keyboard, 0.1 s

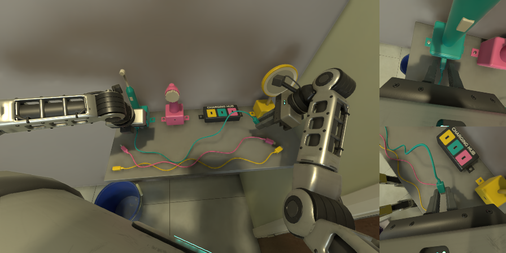R 235 420 339, -45 88 17, 35 -1 94, 15. L -195 468 366, -3 90 43, 100 0 7, 27. Base. Camera 513, 0 79 61, 100 0 0

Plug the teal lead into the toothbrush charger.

R> x15 L> d3 r11 s6
